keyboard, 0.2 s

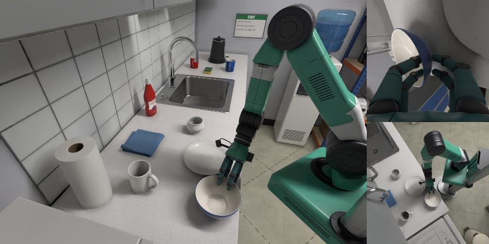R 146 562 425, -39 72 -57, 41 69 60, 12, tips 18 -12 147, 18 16 146, -18 16 146, -18 -14 147. Camera 1520, 0 57 82, 100 0 0

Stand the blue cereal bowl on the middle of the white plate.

> x8 thumb 0 3 0 index 0 -2 0 middle 0 -2 0 ring 0 3 0
